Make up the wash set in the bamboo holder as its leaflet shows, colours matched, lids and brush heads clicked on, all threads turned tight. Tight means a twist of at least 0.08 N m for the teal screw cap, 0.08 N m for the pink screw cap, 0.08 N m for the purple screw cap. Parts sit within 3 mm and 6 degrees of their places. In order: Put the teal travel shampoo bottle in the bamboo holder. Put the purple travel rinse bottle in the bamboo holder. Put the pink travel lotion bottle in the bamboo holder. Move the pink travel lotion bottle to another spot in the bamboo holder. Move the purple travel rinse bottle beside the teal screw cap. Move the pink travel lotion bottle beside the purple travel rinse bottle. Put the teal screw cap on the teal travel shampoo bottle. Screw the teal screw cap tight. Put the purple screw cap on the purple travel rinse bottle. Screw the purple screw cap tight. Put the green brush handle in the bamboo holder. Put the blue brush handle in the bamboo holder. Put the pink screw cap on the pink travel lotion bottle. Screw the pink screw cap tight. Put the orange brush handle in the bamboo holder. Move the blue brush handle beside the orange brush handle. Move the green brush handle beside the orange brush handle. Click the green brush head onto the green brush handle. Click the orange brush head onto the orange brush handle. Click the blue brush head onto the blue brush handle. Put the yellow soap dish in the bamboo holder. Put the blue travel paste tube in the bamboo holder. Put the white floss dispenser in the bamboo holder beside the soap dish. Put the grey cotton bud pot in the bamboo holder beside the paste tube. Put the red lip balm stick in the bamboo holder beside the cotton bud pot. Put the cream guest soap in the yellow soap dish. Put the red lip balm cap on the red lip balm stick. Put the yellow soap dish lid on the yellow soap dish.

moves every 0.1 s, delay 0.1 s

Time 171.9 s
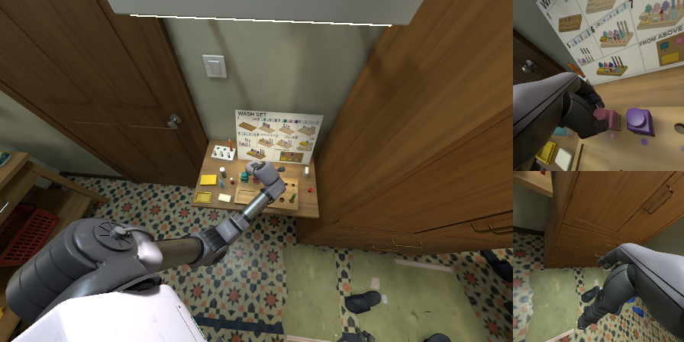C559 R573693196500600500572500569096t515488623i526605624m505606625r484606622l460602603e501634121 L499688357500600499533500406021t516472624i522436625m505436625r489460563l473463557e460650271 E545560

L499500499500559499500t500483495l500500498
L499500499500559499500r500500497l500500498
L499500499500558499500m500510496r500499497l500499498
L499500499500558499500
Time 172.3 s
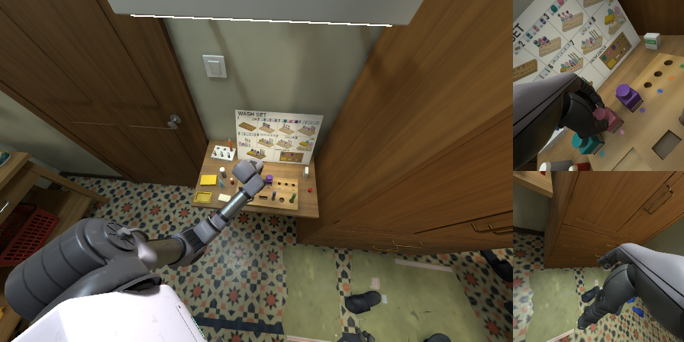C559 R573693197500600500572500569096t515488623i526605624m505606625r484606622l460602603e501634121 L499688357499600500452499412020t515471624i522437625m505436625r489460559l473463554e441653271 E545560

L499500500500560498500
L499500500499559498500r500499498l500499498
L498500500499558499500
L498500501499559499500
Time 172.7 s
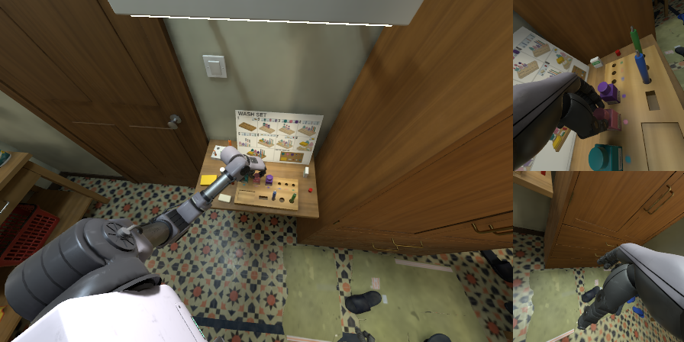C559 R573693197500600500572500569096t515488623i526605624m505606625r484606622l460602603e501634121 L498689356499600501403499476020t515471624i522437625m505436625r488458557l473461552e426648287 E545560

L499500501499559499500
L499499501499560500500r500499499l500499499
L500499501499555500500t501487497i500506499m500508497
L500499500498536500500t500496499i500502500m500503499r500500501l500500501
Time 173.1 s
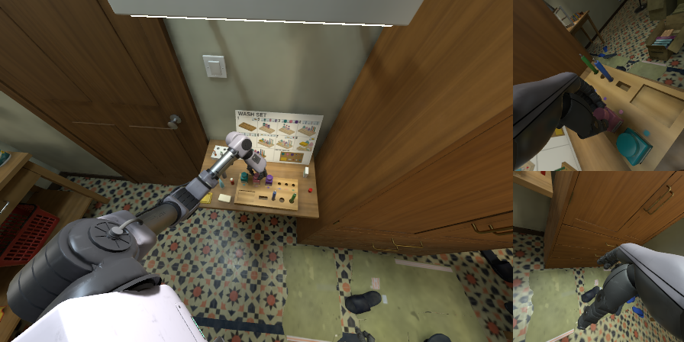C559 R573693197500600500572500569096t515488623i526605624m505606625r484606622l460602603e500634121 L498688357500600502417499556020t515472624i522437625m505436625r488457556l472460551e434641303 E545560

Lt500501500i500499500m500499500r500501501l500501501
hold
Li500499500m500499500
Lt500501500i500499500m500499500
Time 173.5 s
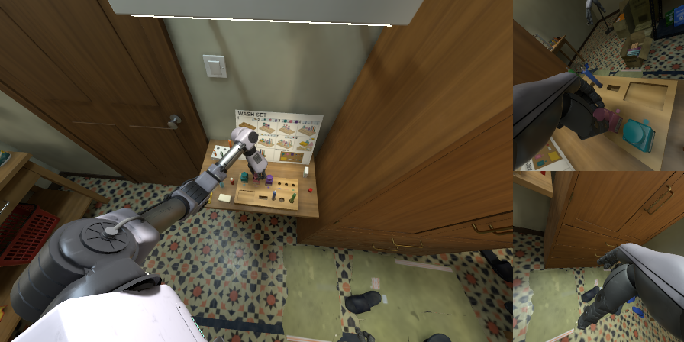C559 R573693197500600500572500569096t515488623i526605624m505606625r484606622l460602603e500634121 L497688357500600500431500572024t515473624i522435625m505434626r488458557l473461552e443637308 E545560

L501500500500496500500t500503500i500497500m500497500
L500500500500478500500t500505500i500496500m500495500
L500501500500457500500t500503500r500500501l500500501
L499501499500445500500i500497500r500501505l500501504
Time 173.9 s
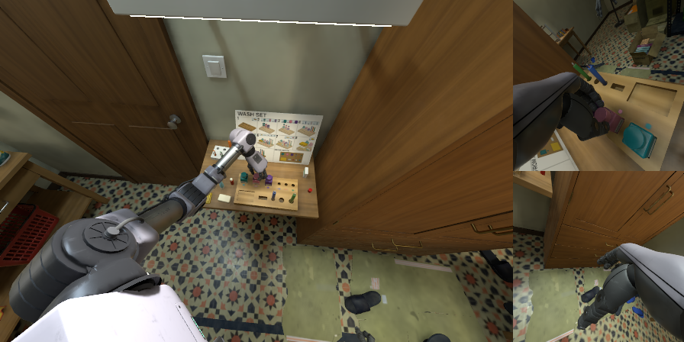C559 R573693197500600500572500569096t515488623i526605624m505606625r484606622l460602603e500634121 L498688357499600500417499556031t515477624i522432625m505430626r488458557l473461552e440638306 E545560

L501500498500443499500r500501505l500501505
L502499499501442499500i500498500r500501506l500501505
L502500499501442499500r500501505l500500504
L502500500501442499500
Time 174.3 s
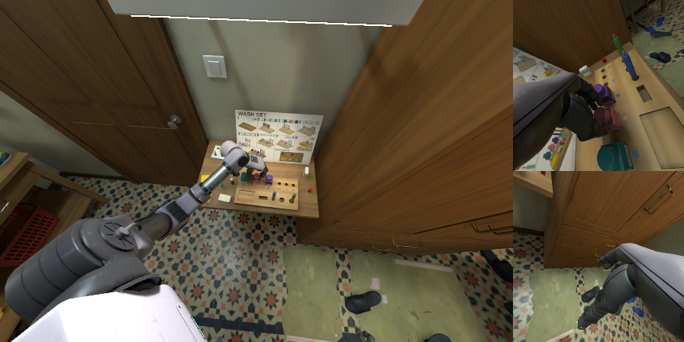C559 R573693197500600500572500569096t515488623i526605624m505606625r484606622l460602603e501634121 L498688357499600499402499479034t515478624i523429625m505429626r489459563l473462557e425646293 E545560

L502500500501443500500
L501499501501443500500r500500501
L501499501501442501500
L501500501501442501500
